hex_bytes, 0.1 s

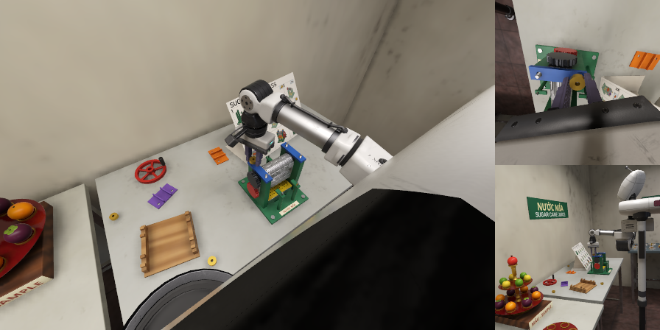R 20 459 426, 0 100 0, -82 -1 58, 26. Base. Head -34 49. Camera 664, 0 75 66, 100 0 0

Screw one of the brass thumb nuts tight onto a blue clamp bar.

8008008008047FFAC5FF8800800800800800
